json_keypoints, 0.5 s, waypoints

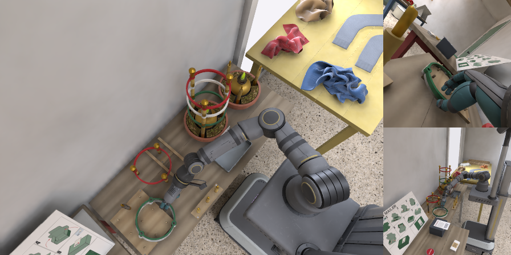R 414 332 36, 1 31 -95, 2 95 31, 20, tips 13 24 105, 20 56 106, 5 56 105. Base. Camera 255 350 1106, 27 -28 -92, -75 -66 -2
{"arm": {"points": [412.9, 294.9, 149.6, 414.0, 313.2, 29.4, 414.8, 351.2, 41.8], "thumb": [12.7, 23.6, 104.6], "index": [19.6, 56.2, 105.7], "middle": [5.5, 56.3, 105.2]}, "base": [0.0, 0.0, 0.000]}

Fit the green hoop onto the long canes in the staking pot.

{"arm": {"points": [413.7, 295.1, 144.2, 414.2, 317.4, 25.3, 415.1, 346.7, 34.8], "thumb": [12.6, 29.0, 104.7], "index": [19.6, 49.9, 105.6], "middle": [5.5, 51.0, 105.2]}, "base": [0.2, 0.2, 0.000]}
